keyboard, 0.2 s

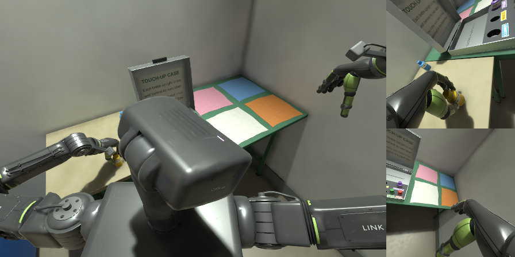R 395 299 440, 0 100 0, 1 0 100, 96, tips 15 -12 123, 21 106 124, 4 106 125, -13 107 122, -28 104 102. L -346 648 511, 0 100 0, -25 0 -97, 25, tips 15 -25 124, 24 -65 125, 6 -64 125, -10 -41 57, -22 -42 51. Base. Camera 1497, 0 68 73, 100 1 0

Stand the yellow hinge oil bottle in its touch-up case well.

L> r16 s1 x15 thumb 0 -1 -1 ring 0 -1 -1
